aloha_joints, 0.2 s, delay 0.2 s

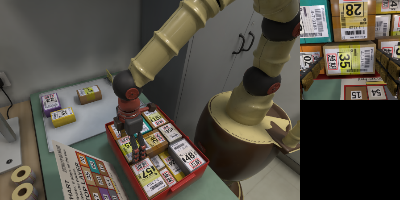R joints -2 11 31 95 0 44 -11, 573 18 118, 0 0 -100, -22 98 0, 109. Torso joints 157. Base. Camera 657 395 672, -28 -71 -65, -94 33 5
[-0.032, 0.189, 0.535, 1.652, -0.002, 0.762, -0.185, 0.82, 0.157, 0.000, 0.000, 0.000]

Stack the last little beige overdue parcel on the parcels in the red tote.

[-0.031, 0.189, 0.536, 1.652, -0.002, 0.756, -0.186, 0.94, 0.157, 0.000, 0.000, 0.000]
